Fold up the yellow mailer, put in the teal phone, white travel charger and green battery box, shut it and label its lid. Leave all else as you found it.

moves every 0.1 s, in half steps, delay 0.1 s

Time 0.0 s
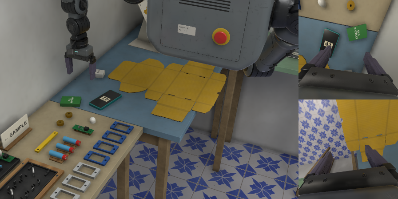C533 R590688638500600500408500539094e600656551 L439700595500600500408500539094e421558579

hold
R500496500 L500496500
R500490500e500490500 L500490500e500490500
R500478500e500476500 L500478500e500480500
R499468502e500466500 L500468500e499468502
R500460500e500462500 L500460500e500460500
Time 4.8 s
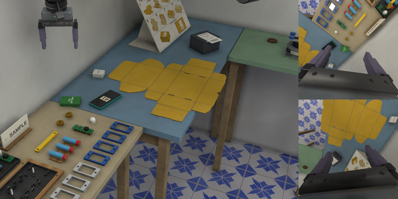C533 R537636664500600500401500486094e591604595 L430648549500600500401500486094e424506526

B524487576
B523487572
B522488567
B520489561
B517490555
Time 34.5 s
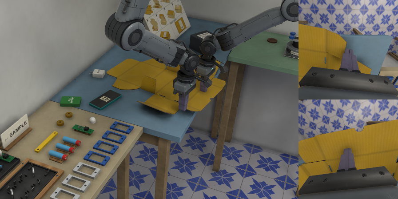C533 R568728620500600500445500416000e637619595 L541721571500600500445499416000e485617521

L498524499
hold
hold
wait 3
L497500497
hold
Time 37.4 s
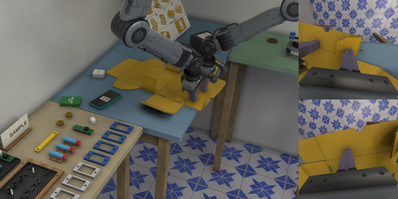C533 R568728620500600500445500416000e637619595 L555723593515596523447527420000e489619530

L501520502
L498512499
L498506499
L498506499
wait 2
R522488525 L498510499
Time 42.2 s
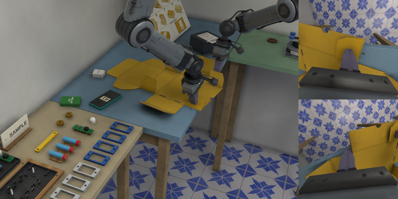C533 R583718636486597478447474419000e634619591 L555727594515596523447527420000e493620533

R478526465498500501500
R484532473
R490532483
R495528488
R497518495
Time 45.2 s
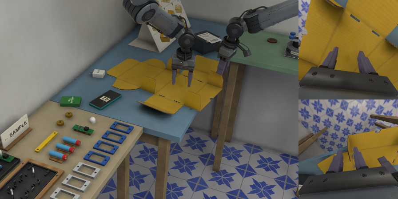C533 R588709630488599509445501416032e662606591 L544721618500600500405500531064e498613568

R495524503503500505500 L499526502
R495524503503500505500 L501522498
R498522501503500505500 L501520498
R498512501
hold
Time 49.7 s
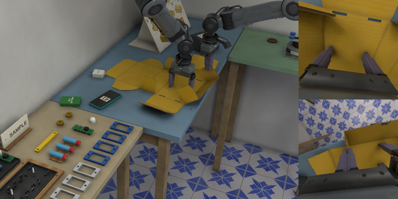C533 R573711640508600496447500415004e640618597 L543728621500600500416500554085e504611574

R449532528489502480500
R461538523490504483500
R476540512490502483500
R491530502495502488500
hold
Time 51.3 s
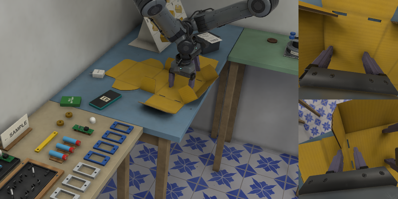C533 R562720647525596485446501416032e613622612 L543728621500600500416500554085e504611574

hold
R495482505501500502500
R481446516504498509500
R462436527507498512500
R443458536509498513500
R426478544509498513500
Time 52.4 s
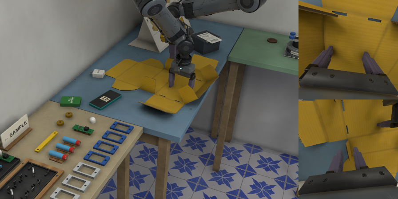C533 R536709663507600496448500415032e602620620 L543728621500600500416500554085e504611574

R495544503506500510500
R504524499503500505500
hold
hold
hold
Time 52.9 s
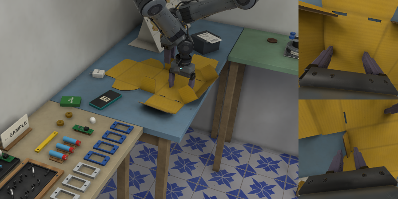C533 R532716666501600501449501414032e600619623 L543728621500600500416500554085e504611574

hold
R501500496
R502502494
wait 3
R502502499500500500497
hold
hold
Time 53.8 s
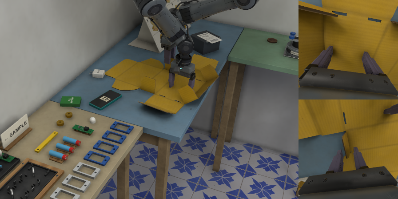C533 R532716665500600501449501414032e600619623 L543728621500600500416500554085e504611574

hold
R502500499500500500497
hold
R502502499500500500497
hold
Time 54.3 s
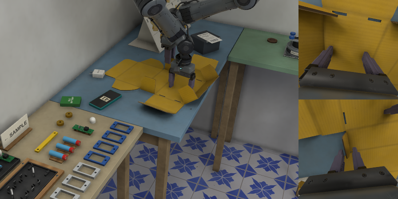C533 R532716665500600501449501414023e600619623 L543728621500600500416500554085e504611574

R501500498500500500497
hold
R502500499500500500497
hold
R502502499498500499497
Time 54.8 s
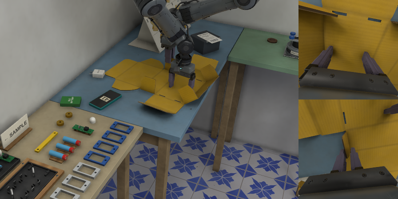C533 R532716665500600501449501414017e600619623 L543728621500600500416500554085e504611574

hold
R501500498500500500497
hold
R502502499500500500497
hold
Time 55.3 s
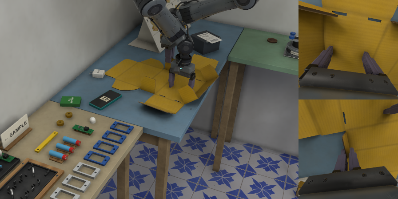C533 R532716665500600500449500414007e600619623 L543728621500600500416500554085e504611574

R502500499500500500497
hold
hold
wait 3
R512492495503500503500
R520484489506500508500
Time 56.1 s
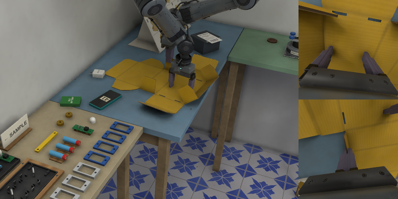C533 R532716665500600500448500414002e600619623 L543728621500600500416500554085e504611574

R529478483508498510500
R535476476508498515507
R544480468508498517500
R549488463508496517500
R553496458508494515500
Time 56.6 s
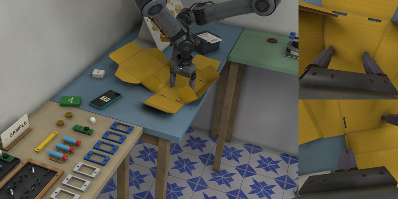C533 R539712662485598510446501416003e619622614 L544728621500600500418500557085e504611574

R553508458508494515507
R553524458508496515500
R550534460507496514507
R545542464508496510500
R534540472506496508500
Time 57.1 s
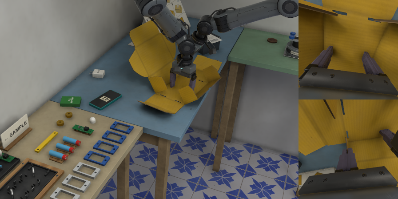C533 R551713654468593520447500415004e639619605 L544728620500600500418500557085e504611574

R524534480
R517530482499498498500
R507524489
hold
hold
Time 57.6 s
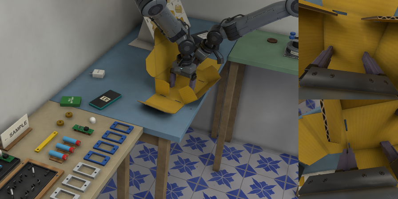C533 R557718650463590523448500415003e644617603 L544728620500600500418500557085e504611574

hold
L494480484499496502500
L494442476503496505500
L498420468505498505500e430500469
R502508494499502498500 L504420462503500505500
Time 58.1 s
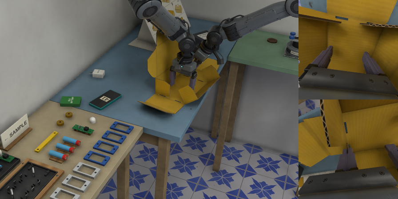C533 R557719650463590523448500415003e643617603 L544722618498600501417498556086e497612571

R506510485499518498500 L508428448503500505500
R511510476499538498500 L506438438503500505500
R504512470499546498500 L508458423503500505500
R495510474501546498500 L509478420505500505500
R490512477499542498500 L506504429504500507500
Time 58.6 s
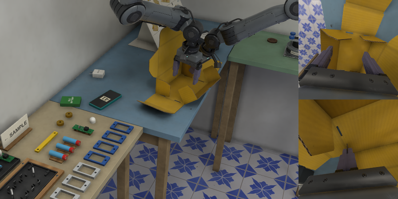C533 R557719647469590530430500429003e640618595 L545704603494600504417493556086e485613559

R491514481499534498500 L501522451
R495512486499520498500 L488522482501500502500
R501512490499506498500 L471516509e484488512
L470506519e484488512
L473496518e484492506
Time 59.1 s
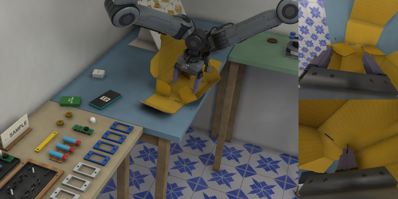C533 R555720644478590537414500449003e632619589 L543708593490599507418488556086e481613555

L466498518
L463500521
L463506521
L466510520
L469514516497498497500
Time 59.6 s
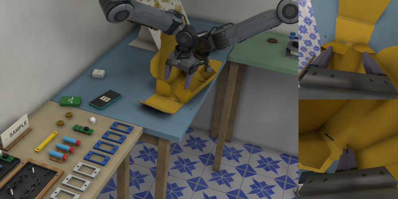C533 R555720644477590537414500448003e632619589 L535707599491599507418489556086e477610556

L477518510492498490500
L486514505
L494508498498500499500
hold
hold
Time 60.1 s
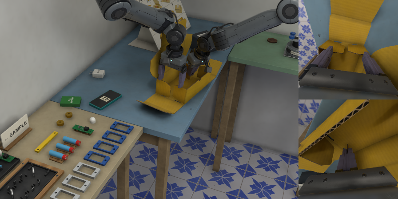C533 R555720644477590537414500448003e632619589 L530709602497600502417496556086e475609557

R504512493499500498517 L500510494499502498470
L499512489496502493500
R503508495 L501514490
R503504497 L502514492498502501500
R500496500
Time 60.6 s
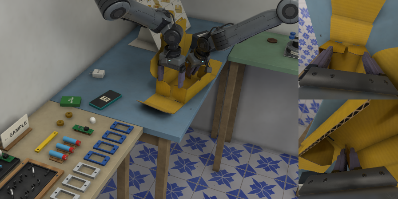C533 R555720644478590537414500449020e632619589 L530709602502600500417501556085e474609557

R498486499
R508456486e529490491
R517428474500498500500e554480485
R528436489500476500500
R530454512501454502500
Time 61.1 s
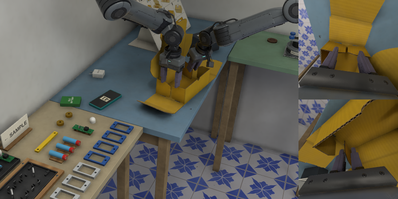C533 R556711641478590537415500448020e638617587 L530710602500600500418500557056e475609557

R532462527505444505500
R527466524505446505500
R519480513503466503500
hold
hold
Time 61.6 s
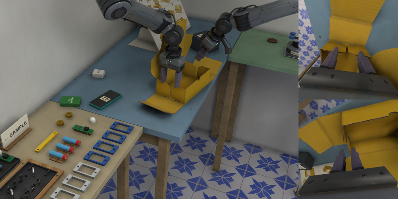C533 R563701646462588527443501418020e657610597 L530710602500600500418500557056e475608557

hold
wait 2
R500500500
R499500502
hold
hold
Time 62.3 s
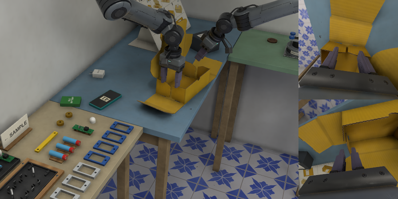C533 R563701646462588527444501417020e657610597 L530710602500600500418500557056e475609557

hold
R506458510500500500536
R511416522
R514402526
R512402524
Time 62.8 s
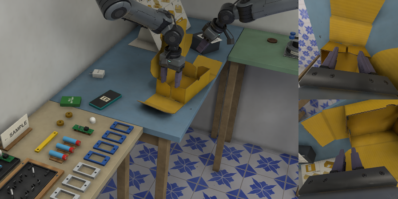C533 R564689649461588527444501417020e661608598 L530710602500600500418500557056e475608557

R512402524499500502500
R512402526
R510402525
R511404530502500501500
R518410542e493506558
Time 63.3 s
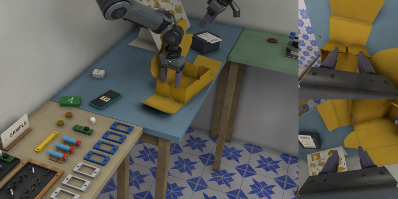C533 R567661656461588527444500417056e667604600 L530710602500600500418500557056e475609557

R525424554e495500590
R532454573e500490587
R537490580e505486559
R534532575
R527566561
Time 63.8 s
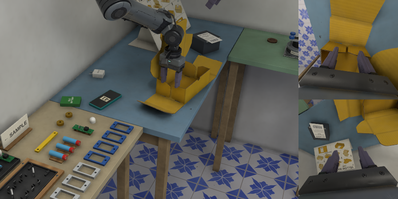C533 R575649674460587528444501417056e667602617 L530710602500600500418500557056e475609557

R520590541
R514598526502500501500
R509602519
R510604517
R510604517
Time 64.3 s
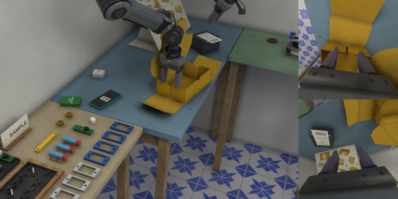C533 R580674684460587528444500417056e664605612 L530710602500600500418500557056e475609557

R508602517
R510604517501500502500
R510602517
R510602515
R508600517
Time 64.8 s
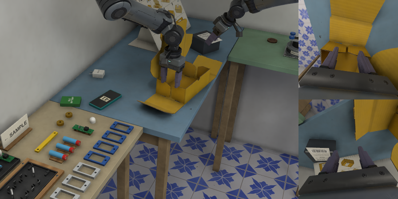C533 R582702689459587528444500417056e656610614 L530710602500600500418500557056e475609557

R508600517
R504586509
R480532468
R457482428
R454482415
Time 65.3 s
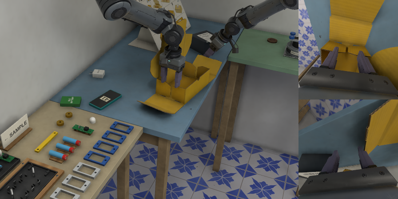C533 R580719689459586529444501417055e644615619 L530710602500600500418500557055e475609557

R457506420
R470504440
R481480470
R487464480
R483462471
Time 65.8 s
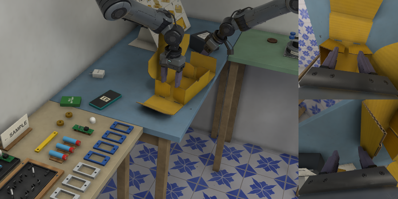C533 R572714675459587528444500417056e647616608 L530710602500600500418500557055e475609557

R478462465
R475464462
R473468455
R471474453
R469482452
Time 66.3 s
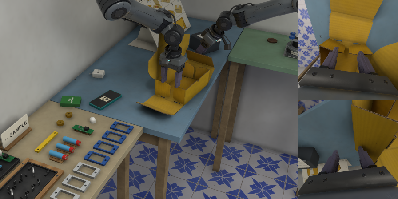C533 R565704665459587528444501417056e650614601 L530710602500600500418500557056e475609557

R470490451
R469502452
R472512457
R479522470
R488530482
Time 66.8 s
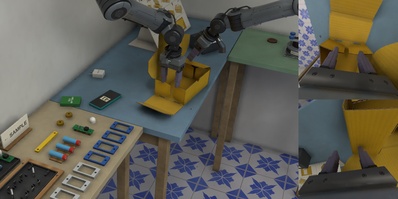C533 R557704653459587528444500417056e648615595 L530710602500600500418500557056e475609557

R499536498
R506542508
R509548513
R516554517
R513550514
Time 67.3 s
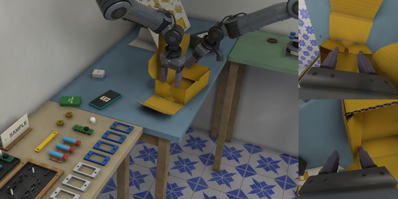C533 R556714653458586527444499417057e644617596 L530710602500600500418500557055e475609558

R511544507
R509530505
hold
hold
hold
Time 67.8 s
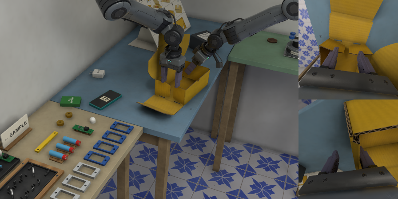C533 R556720653458586527444499417056e640618598 L530710602500600500418500557055e475609557

R496508491502500499494 L501488496
R488514476 L497468489499494502500
R484512475501498498500 L472466464506470508500e467494454
R489508487501498498494 L443476435513446514500e450490416
R494504492 L431486417517434515500e444484398
